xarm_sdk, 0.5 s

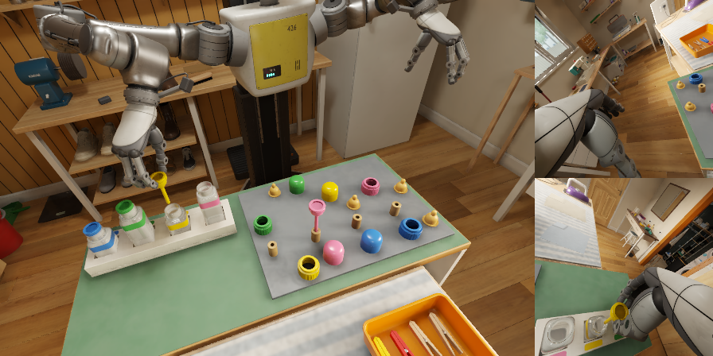R 509 -508 1052, 0 0 -100, 71 -71 -1, 28, tips 15 28 134, 26 73 136, 7 72 135, -11 47 60. L 530 241 1096, 0 0 -100, -96 -29 0, 104, tips 9 10 133, 25 -112 135, 7 -113 135, -11 -113 131. Base. Camera 1024 -445 1413, -70 26 -66, 42 90 -9
right.set_servo_cartesian([508.8, -508.2, 1051.7, -179.7, 0.0, 44.9])
right.set_gripper_position(231)
right.move_thumb(14.8, 27.9, 134.3)
right.move_index(26.0, 72.7, 135.6)
right.move_middle(7.0, 71.9, 135.1)
right.move_ring(-10.8, 46.8, 60.2)
left.set_servo_cartesian([530.4, 240.9, 1096.1, -179.9, 0.1, -73.2])
left.set_gripper_position(850)
left.move_thumb(8.8, 9.9, 133.1)
left.move_index(24.9, -112.5, 134.8)
left.move_middle(6.5, -112.6, 135.3)
left.move_ring(-11.4, -113.3, 131.3)
base.move(0.0, 0.0, 0.0)

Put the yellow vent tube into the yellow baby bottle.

right.set_servo_cartesian([508.6, -509.3, 1041.6, -180.1, -0.2, 44.7])
right.set_gripper_position(110)
right.move_thumb(16.8, 41.9, 130.3)
right.move_index(24.8, 65.0, 133.7)
right.move_middle(6.8, 66.2, 133.3)
left.set_servo_cartesian([530.4, 241.1, 1096.1, -179.9, 0.1, -73.2])
